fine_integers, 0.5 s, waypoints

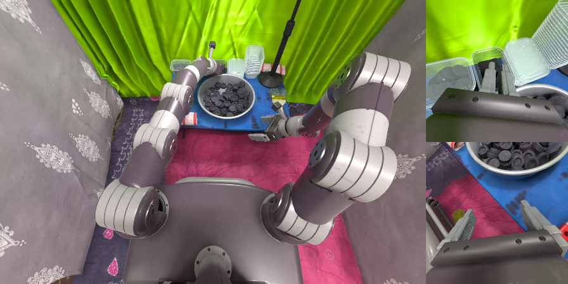R 423 -178 59, 39 56 -73, 83 -55 2, 94. L 785 -10 63, 71 -36 -60, -46 -89 -1, 13. Camera 5 2 739, 45 2 -89, 3 -100 0
42323,-17771,5933,-23325,-12622,-9318,9400,78505,-1034,6343,25640,-6287,12843,1252

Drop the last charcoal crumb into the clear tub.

42316,-17759,5946,-23328,-12630,-9330,9400,78555,-1047,6305,25695,-6250,12767,2287
